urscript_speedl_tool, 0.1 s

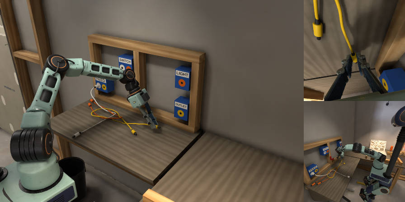R -2 723 1157, 47 85 -25, 46 1 89, 16. Camera 776, -1 45 89, 100 1 0

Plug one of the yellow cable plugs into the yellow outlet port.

speedl(in_tool([-0.161, -0.033, 0.094, -0.24, 0.01, -0.40]), a=5)
rq_move(255)
